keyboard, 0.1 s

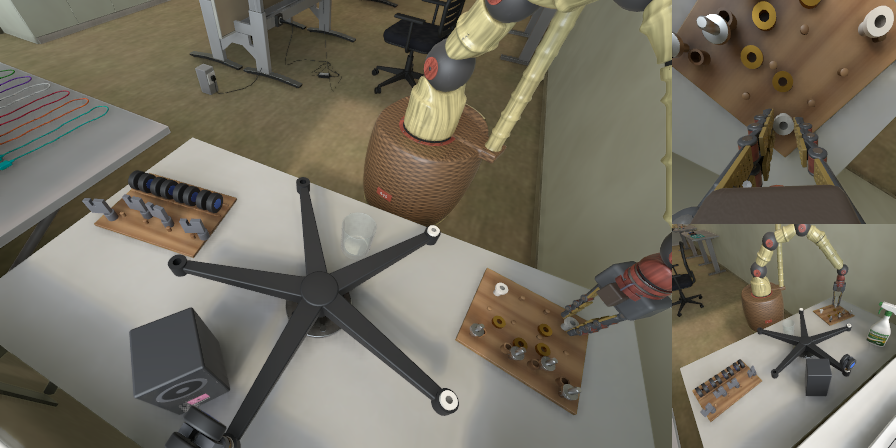R 571 628 253, 0 100 0, -19 0 98, 25. Base. Camera 679, 4 78 63, 100 -6 0

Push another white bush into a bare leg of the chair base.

> r10 x25
